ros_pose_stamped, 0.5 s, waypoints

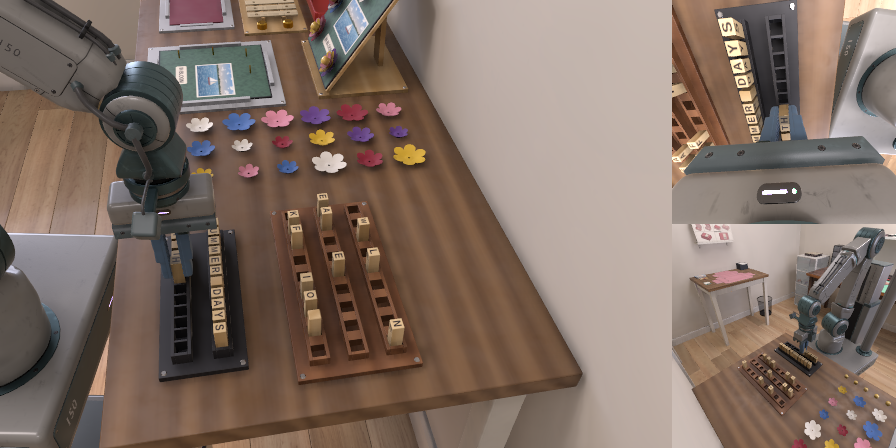R 311 35 51, 1 0 -100, -98 -19 0, 13. Camera 495 -490 611, 1 73 -68, 100 1 3
pose: {position: {x: 0.3111, y: 0.0349, z: 0.0512}, orientation: {x: -0.772, y: 0.636, z: -0.003, w: 0.000}}
gripper: {position: 0.0129}

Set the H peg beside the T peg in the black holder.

pose: {position: {x: 0.3111, y: 0.0348, z: 0.0421}, orientation: {x: -0.771, y: 0.636, z: -0.004, w: 0.002}}
gripper: {position: 0.0000}
